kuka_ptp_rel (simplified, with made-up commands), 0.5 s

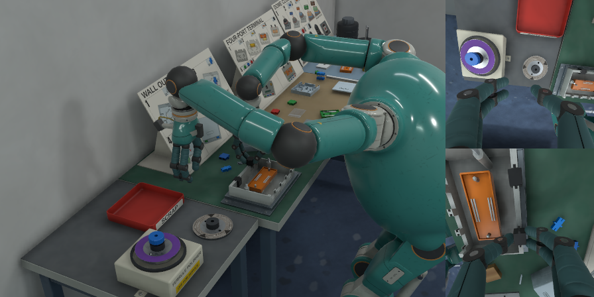R joints 120 18 -80 83 98 -85 95, 413 136 65, 1 -1 -100, 100 -8 1, 16, tips 0 -17 145, 12 16 146, -12 16 146. L joints 112 105 -74 95 -72 104 -73, 427 477 222, 0 0 -100, 0 -100 0, 36, tips 0 27 146, 12 -26 147, -12 -26 147. Torso joints 424. Base. Camera -175 1494 955, 39 -78 -50, -91 -42 -5

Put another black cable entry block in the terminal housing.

R: PTP_REL {A1 -0.93, A2 -0.60, A3 -0.57, A4 -0.27, A5 -0.98, A6 0.70, A7 -1.05}
R: GRIP(0.8)
L: GRIP(36.0)
